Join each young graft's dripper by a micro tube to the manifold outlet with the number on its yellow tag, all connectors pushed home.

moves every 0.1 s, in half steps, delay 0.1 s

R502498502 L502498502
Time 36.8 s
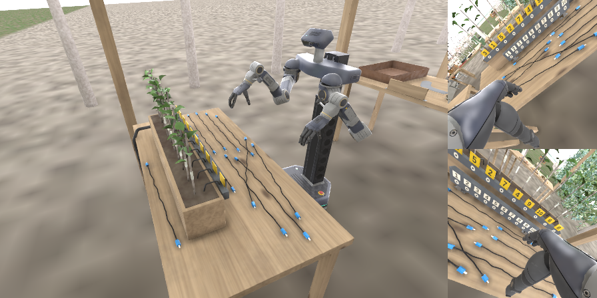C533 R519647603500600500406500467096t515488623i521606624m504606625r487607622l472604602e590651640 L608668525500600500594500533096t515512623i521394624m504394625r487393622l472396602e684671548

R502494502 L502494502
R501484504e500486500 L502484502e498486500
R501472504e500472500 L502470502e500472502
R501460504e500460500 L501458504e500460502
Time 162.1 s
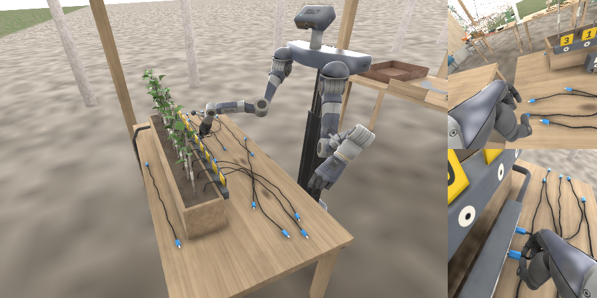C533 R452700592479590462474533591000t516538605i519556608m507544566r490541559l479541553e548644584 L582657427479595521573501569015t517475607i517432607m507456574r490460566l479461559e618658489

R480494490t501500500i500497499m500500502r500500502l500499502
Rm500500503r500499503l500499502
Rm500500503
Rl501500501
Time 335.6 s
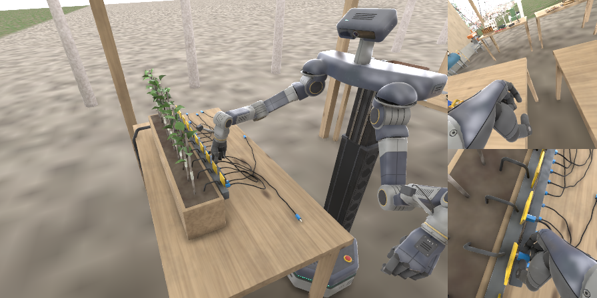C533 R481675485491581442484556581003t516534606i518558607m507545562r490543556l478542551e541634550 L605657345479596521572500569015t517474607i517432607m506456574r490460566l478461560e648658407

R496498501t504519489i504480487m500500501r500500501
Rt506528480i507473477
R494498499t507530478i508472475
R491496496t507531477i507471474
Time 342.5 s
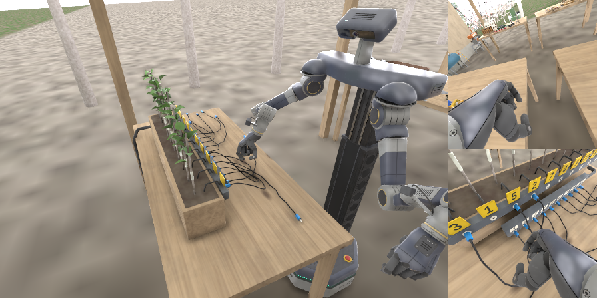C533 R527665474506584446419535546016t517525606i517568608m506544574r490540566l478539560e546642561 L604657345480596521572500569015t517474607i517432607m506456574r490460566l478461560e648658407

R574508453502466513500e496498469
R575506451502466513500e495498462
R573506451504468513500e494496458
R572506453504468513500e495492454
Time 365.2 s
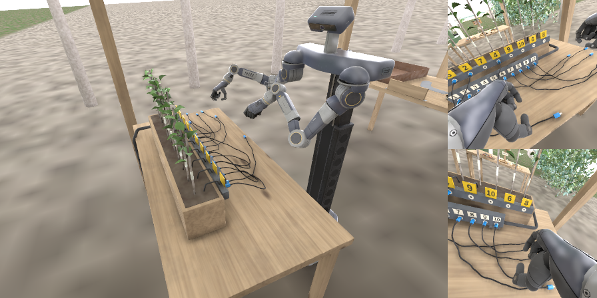C533 R483658656502595470400500495016t517525606i517569607m507544574r490540566l479539560e580636678 L534659592491592537597500525015t517474607i517432607m506456574r490460566l478461560e588659520

B493468500
B495476500
B497485500
B499494500
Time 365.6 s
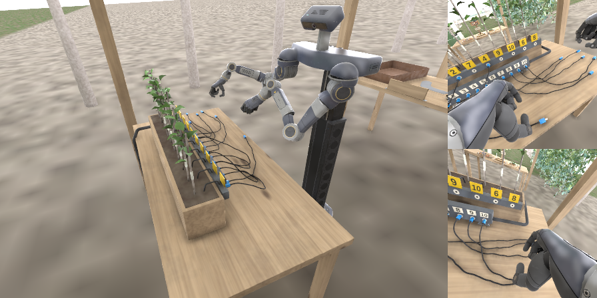C533 R480658667502595470400500495016t517525606i517569607m507544574r490540566l479539560e578636689 L532659604491592537597500525015t517474607i517432607m506456574r490460566l478461560e586659531

hold
hold
hold
hold
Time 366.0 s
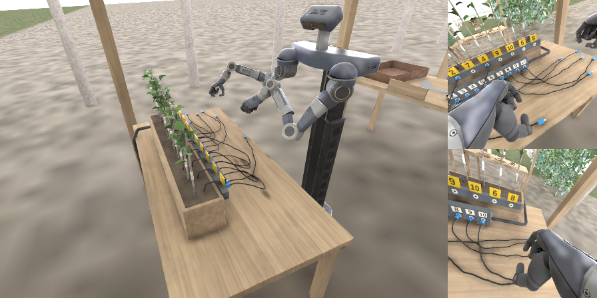C533 R480657666502596471400500494016t517525606i517569607m507544574r490540566l479539560e578636689 L532659602491592538597500525015t517474607i517432607m506456574r490460566l478461560e586659531

R501500504500500500500
hold
hold
hold
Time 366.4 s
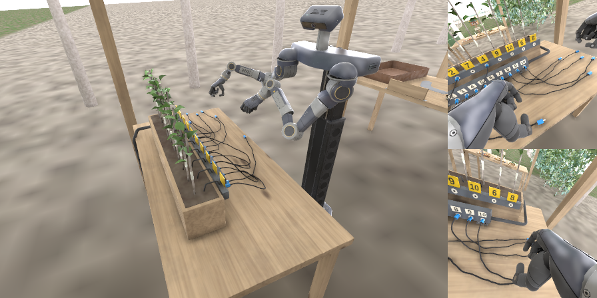C533 R480658667502596471400500494016t517525606i517569607m507544574r490540566l479539560e578636689 L532659603491592537597500525015t517474607i517432607m506456574r490460566l478461560e586659531

hold
L504536501
L504574503
L504594501
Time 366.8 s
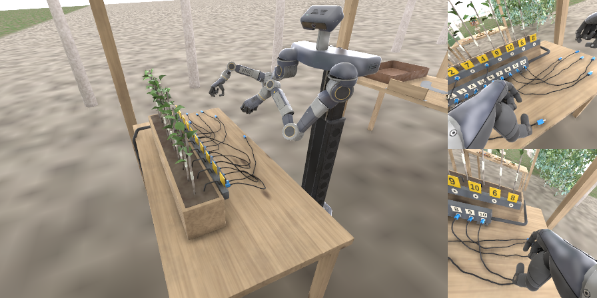C533 R480658667502596471400500494016t517525606i517569607m507544574r490540566l479539560e578636689 L532664604491592537597500524015t517474607i517432607m506456574r490460566l478461560e590662530

L504600501
L504600501
L504592501
L504580501e529514489
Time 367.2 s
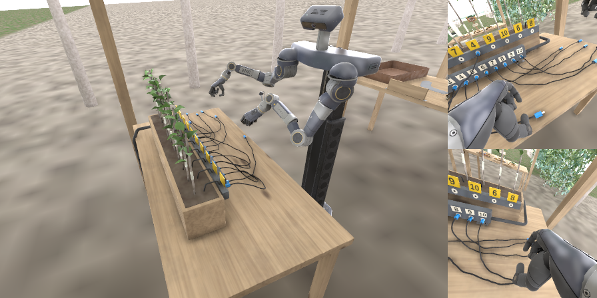C533 R480657667502596471400500494016t517525606i517569607m507544574r490540566l479539560e578636689 L532688604491592537597500524015t517474607i517432607m506456574r490460566l478461560e601668527

L504568501
L502546498
L502526498
L502510498
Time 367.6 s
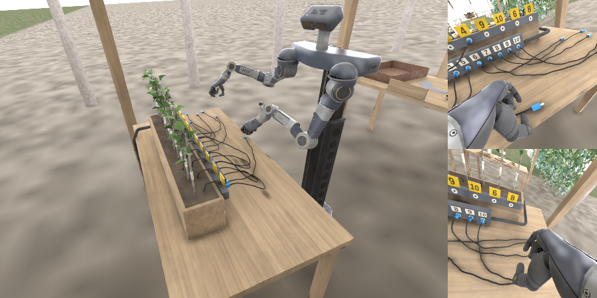C533 R480657667502596471400500494016t517525606i517569607m507544574r490540566l479539560e578636689 L532700604491592537597500524015t517474607i517432607m506456574r490460566l478461560e605670526

hold
hold
L486524520502502500500
L470548539
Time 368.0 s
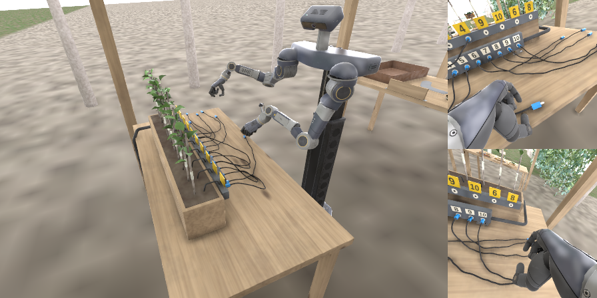C533 R480657667502596471400500494016t517525606i517569607m507544574r490540566l479539560e578636689 L532701605491592538597500524015t517474607i517432607m506456574r490460566l478461560e604670527

L473552533
L484544519
L495536507
L502526500
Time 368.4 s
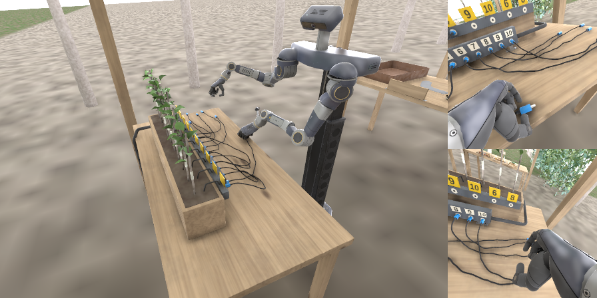C533 R480658667502596471400500494016t517525606i517569607m507544574r490540566l479539560e578636689 L526713611491592538597500524015t517474607i517432607m506456574r490460566l478461560e600668530

L504514499
hold
L502506498
Lt499501501
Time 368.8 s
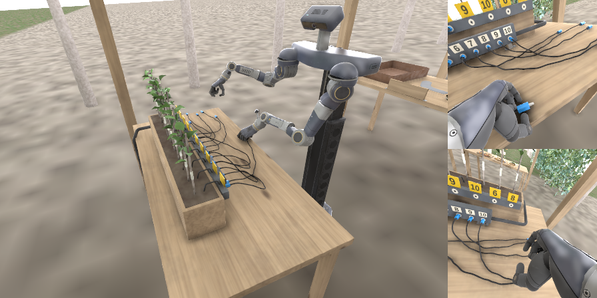C533 R480657667502596471400500494016t517525606i517569607m507544574r490540566l479539560e578636689 L527714611491592539597500524015t518474606i517432607m506456574r490460566l478461560e600668531

Lt499496501i500503501
L502504498i500504501
L502502498i500504501
L502502498t500497500i501505500
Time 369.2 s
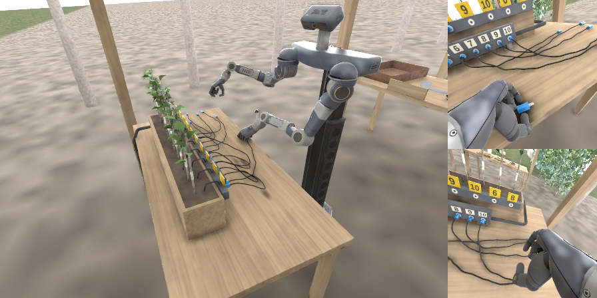C533 R480657667502596471400500494016t517525606i517569607m507544574r490540566l479539560e578636689 L527713611491592539597500524011t518472606i517435608m506456574r490460566l478461560e600668531

Li501505500
Lt500498500i501505500
Lt499497500i500505500
Li500505500
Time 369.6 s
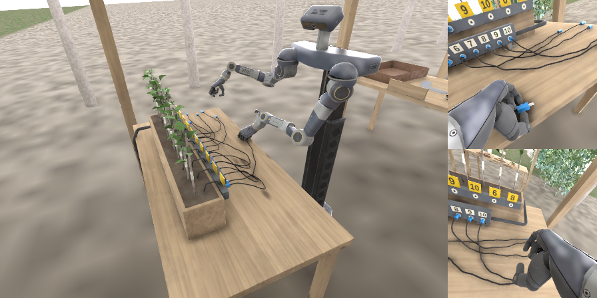C533 R480657667502596471400500494016t517525606i517569607m507544574r490540566l479539560e578636689 L526713611491592538597500524007t518470606i518440608m506456574r490460566l478461560e600668531

L504500499t500498499i500502499
L504492499500498500500t500494497i501507496m500500497r500500498l500500498
L504480499500496498500t501489494i502511493r500500497l501500497
L503460496504490499500t501492496i502508495m500500497
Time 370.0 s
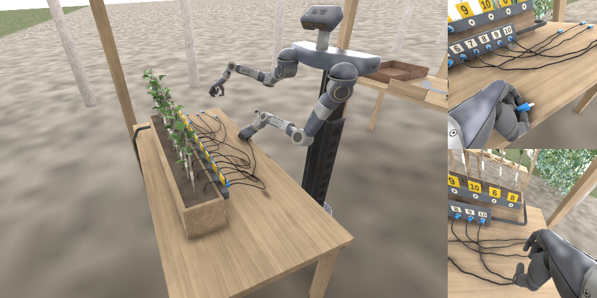C533 R480658667502596471400500494016t517525606i517569607m507544574r490540566l479539560e578636689 L527712611491592538597500525004t518468606i518441607m507456572r490460565l478461559e600668531

L503446493507482497500t501497498i501503498m500500497r500500497l501499497
L501438482507476495500m500500497r500500497
L498436469507474493500t500497498i500504499m500500497l500500498e488494498
L495438452509472494500m500500497r500500497l500500498e492496490
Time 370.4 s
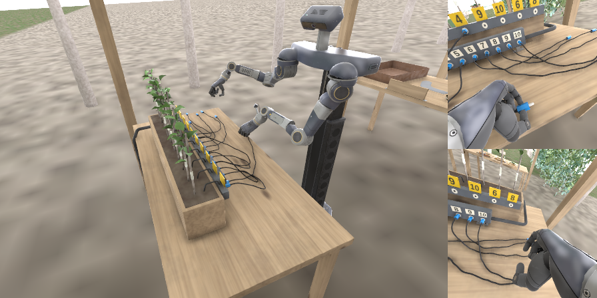C533 R480657667502596471400500494016t517525606i517569607m507544574r490540566l479539560e578636689 L526699608487590542591494541003t518467606i519441607m507456568r490460561l479460555e599667531

L492440437509470494500t500496497i501506497m500500497l500500498
L491444423509470494500t500495496i501508496m500500497r500499497l500499498
L492446417507472493500t500493496i502509496m500500497l500499498
L490446415507470493500t500492495i502510495m500499498
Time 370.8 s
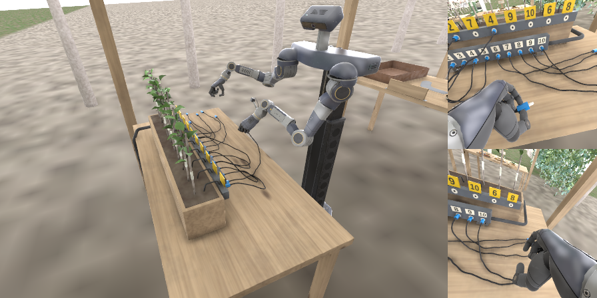C533 R480657667502596471400500494016t517525606i517569607m507544574r490540566l479539560e578636689 L524688594482588544581488557002t518466606i518441607m507456565r491459558l479460553e600668527

L490448415509470494500t500491495i502511495m500499498r499499499
L489452412509470496500l500499499
L489458410509470494500t501488494i502513494r499499499
L487468408509470494500r500499499
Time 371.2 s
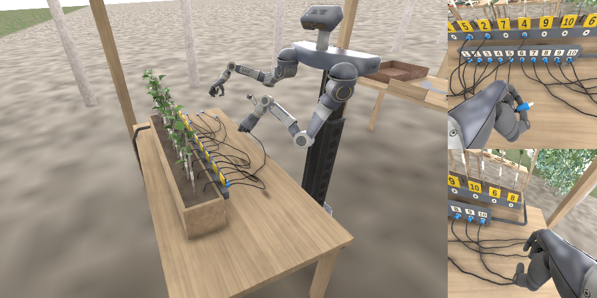C533 R480657667502596471400500494016t517525606i517569607m507544574r490540566l479539560e578636689 L521677575476586546565480573003t518466606i518442607m507455563r490458557l478459551e600668525

L488478406507472493500t500492496i501509496
L488488402507470493500t500495497i499506498r500499499
L488496402509470496500t501495497e502498478
L486500402509470494500
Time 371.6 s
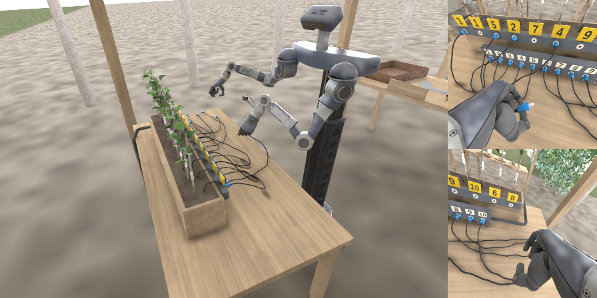C533 R480657667502596471400500494016t517525606i517569607m507544574r490540566l479539560e578636689 L517673551469584545543470585003t518467606i518442608m507455563r490457556l478458551e601668521

L487500400509470494500
L487500400507470493500
L489502400507470493500
L487502400509470496500
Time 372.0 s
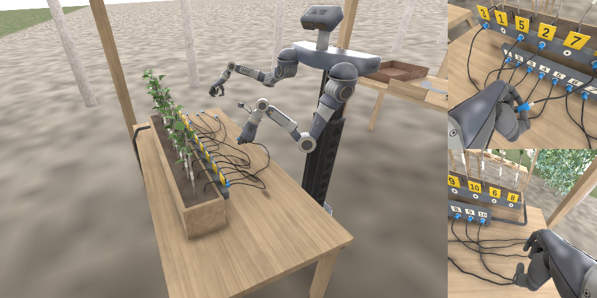C533 R480657667502596471400500494016t517525606i517569607m507544574r490540566l479539560e578636689 L514673532464583544524463590003t518467606i518442608m507455563r490457556l478458551e600667517

L487500400509470496500
L487500400509472494500
L487500400509472494500
L489500400507470493500
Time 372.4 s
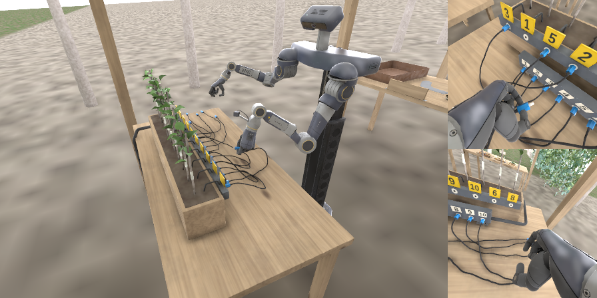C533 R480657667502596471400500494016t517525606i517569607m507544574r490540566l479539560e578636689 L509673507458581541500455589003t518467606i518442608m507455563r490457556l478458551e596664512

L488500402507470493500
L486500402509470496500t500495497e474472466
L486500404509470496500e472468464
L483502411507474495500
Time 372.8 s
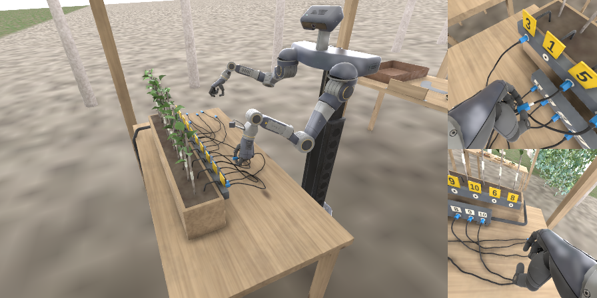C533 R480658667502596471400500494016t517525606i517569607m507544574r490540566l479539560e578636689 L506674488453580537480450584003t518467606i518442608m507455563r490457556l478458551e591658505

L476504422505480495500t500494497
L473504440503484496500t500493496i502508496
L470504455502488498500t500491495i502510495
L475504473t501490495i502511494
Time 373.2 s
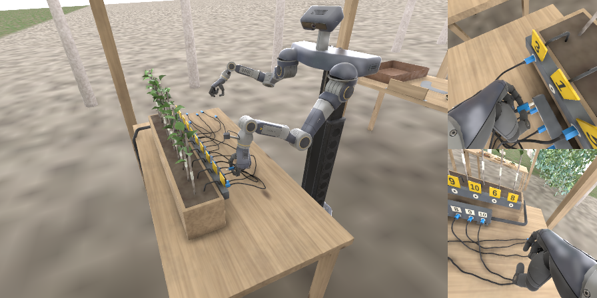C533 R480657667502596471400500494016t517525606i517569607m507544574r490540566l479539560e578636689 L499675471451581533466447578003t518467606i519442608m507455563r490457556l478458551e584649501

L484502487t501489494i502512493
L495500495t501490494i502510494
L500498498t500494497i501507497r500499500
Lt500495497i500506498
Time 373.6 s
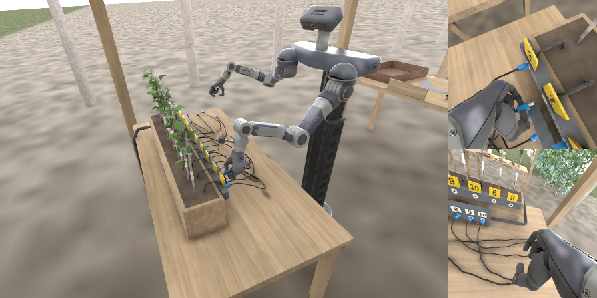C533 R480657667502596471400500494016t517525606i517569607m507544574r490540566l479539560e578636689 L496675470451581533465447578003t518467606i519442608m507455563r490457556l478458551e582647500

hold
Lt501495497i501506497
L496500497
L483498491498502502500
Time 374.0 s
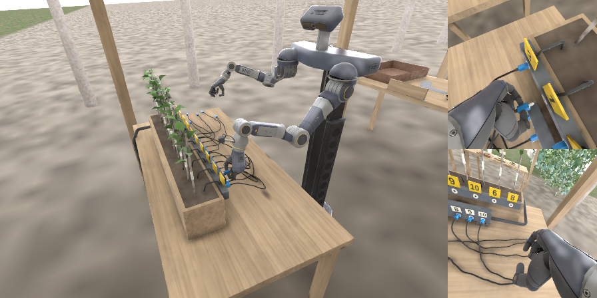C533 R480657667502596471400500494016t517525606i517569607m507544574r490540566l479539560e578636689 L496675470451581532465447578003t518467607i518442608m507455563r490457556l478458551e582647500

L478498490498504502500
L480498490
L485500491
L491498492
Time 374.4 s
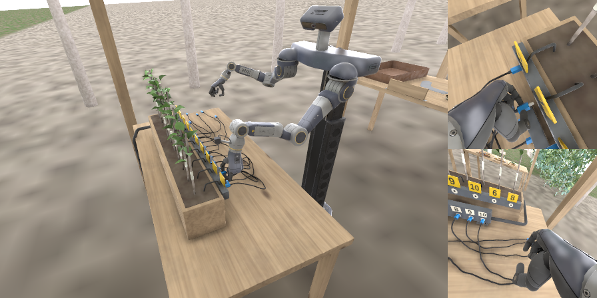C533 R480658667502596471400500494016t517525606i517569607m507544574r490540566l479539560e578636689 L491676467451581533467448579003t518467607i518442608m507455563r490457556l478458551e578642499

L493498495
L493498495
L493498495t500494497i501507497
Lt501493496i502508496
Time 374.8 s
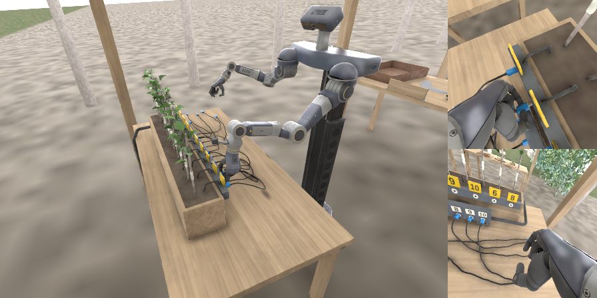C533 R480657667502596471400500494016t517525606i517569607m507544574r490540566l479539560e578636689 L490676467451581533467448579003t517467606i518442608m507455563r490457556l478458551e577640499

Lt502492496i502510495
Lt502491495i502511494
Lt503490495i502512493
Lt503485492i503516490
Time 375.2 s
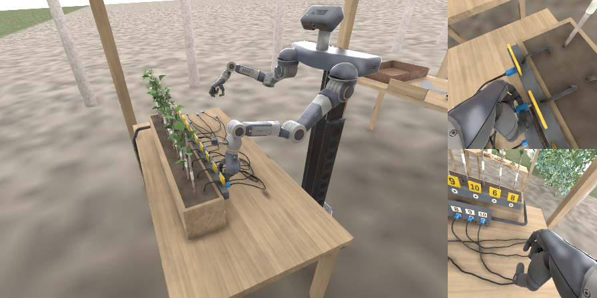C533 R480657667502596471400500494016t517525606i517569607m507544574r490540566l479539560e578636689 L489676467451581533467448579002t516466606i518442608m507455563r490457556l478458551e577640499

L498496498t505475484i506524482m500500501r500501501l500501501
L496494499t506470477i507529475
L492492498i507529474
L488490498t507469476i508530474r500499499l500499499
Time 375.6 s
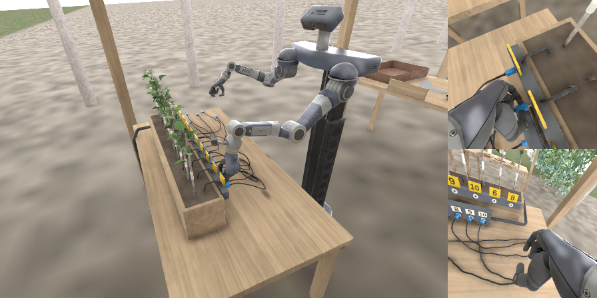C533 R480657667502596471400500494016t517525606i517569607m507544574r490540566l479539560e578636689 L489676467451581533467448579001t515464605i518442607m507455564r490458557l478459552e576639499

L486490497m500500499
L484490497t508471478
hold
hold
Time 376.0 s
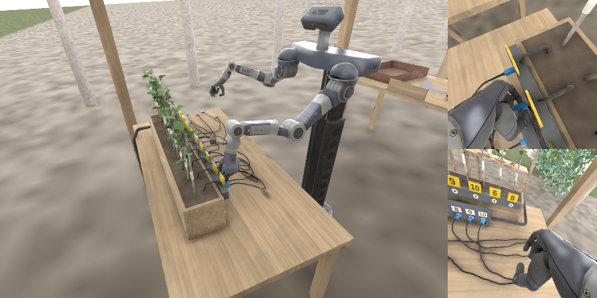C533 R481657667502596471400500494016t517525606i517569607m507544574r490540566l479539560e578636689 L488675467451581533466448578000t514462604i518440608m507455563r490457556l478458551e575637499

hold
L494496497t507477483i507528480
L500498498t502490494i502513494
L500498498t500501500i500500501
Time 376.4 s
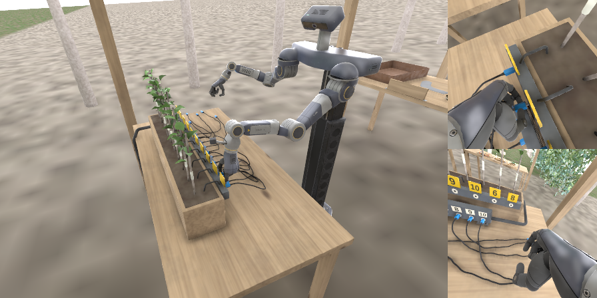C533 R480657667502596471400500494016t517525606i517569607m507544574r490540566l479539560e578636689 L488675467450581532466448579000t515463605i518440608m507455563r490457556l478458551e576639499

L500498500t500502500i500498500
L507498503502498500500t500502500i499497500
L517498505505494497500t501503500i500497499
L523500507507492495500t501507502i499496499m500501505r500501502l500501501
